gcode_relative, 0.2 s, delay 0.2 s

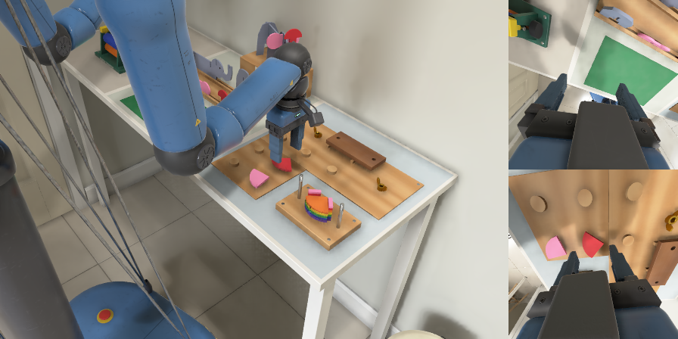R 448 -218 55, 0 -1 -100, 99 -15 0, 59. L 506 308 140, 0 0 -100, 0 -100 0, 94. Base. Camera -284 -645 709, 62 44 -65, 59 -81 1

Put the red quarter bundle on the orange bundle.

G4 P0
